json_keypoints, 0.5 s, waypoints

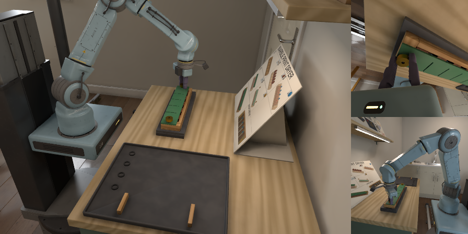R 490 208 64, 0 0 -100, 63 -78 0, 26. Base. Camera 655 -872 575, -16 84 -53, 98 20 2
{"arm": {"points": [490.5, 208.2, 184.5, 475.7, 226.2, 64.6, 504.6, 190.7, 64.4]}, "base": [0.0, 0.0, 0.000]}

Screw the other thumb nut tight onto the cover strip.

{"arm": {"points": [482.9, 205.2, 182.9, 482.4, 216.0, 63.0, 481.5, 195.6, 62.9]}, "base": [0.0, -0.2, 0.000]}
